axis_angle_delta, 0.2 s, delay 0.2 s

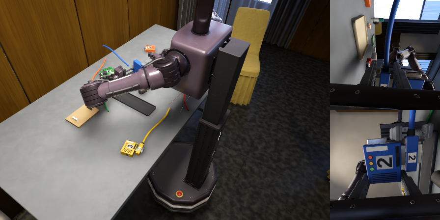R 357 3 149, 17 99 1, 9 -1 -100, 59. L 438 -7 106, -19 -98 1, -6 2 100, 33. Base. Camera -292 867 930, 34 -61 -71, -84 -54 6

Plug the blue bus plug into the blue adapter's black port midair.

right position: 0.0 0.0 0.0; rotation: -0.06 -0.99 -0.16 0.3; gripper: 5.0
left position: 0.1 0.2 0.0; rotation: 0.15 -0.98 0.08 0.1
base: 0.0 0.0 0.0
